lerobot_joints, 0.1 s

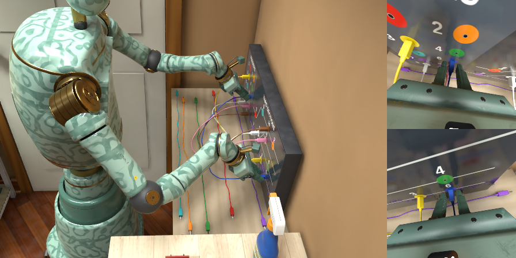R joints 40 30 -45 93 32 -77 -109, 619 -216 76, 71 -4 -70, -7 -100 -2, 24. L joints 48 18 -40 93 40 -91 -116, 642 145 151, 71 -3 -71, -5 -100 0, 23. Torso joints 328. Base. Camera 257 -1037 1026, 11 74 -66, 99 -12 4
{"right_j1.pos": 40.5, "right_j2.pos": 29.7, "right_j3.pos": -44.7, "right_j4.pos": 93.4, "right_j5.pos": 32.4, "right_j6.pos": -77.1, "right_j7.pos": -108.6, "right_grip.pos": 21, "left_j1.pos": 47.6, "left_j2.pos": 18.4, "left_j3.pos": -39.8, "left_j4.pos": 92.6, "left_j5.pos": 39.5, "left_j6.pos": -90.8, "left_j7.pos": -116.2, "left_grip.pos": 21, "t1.pos": 327.8, "forward.pos": 0.0, "left.pos": 0.0, "turn_left.pos": 0.0}

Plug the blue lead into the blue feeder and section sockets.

{"right_j1.pos": 40.6, "right_j2.pos": 29.7, "right_j3.pos": -44.6, "right_j4.pos": 93.4, "right_j5.pos": 32.8, "right_j6.pos": -77.3, "right_j7.pos": -108.7, "right_grip.pos": 22, "left_j1.pos": 47.6, "left_j2.pos": 18.4, "left_j3.pos": -39.7, "left_j4.pos": 92.8, "left_j5.pos": 39.6, "left_j6.pos": -91.0, "left_j7.pos": -116.1, "left_grip.pos": 22, "t1.pos": 327.8, "forward.pos": -0.3, "left.pos": 0.0, "turn_left.pos": 0.0}
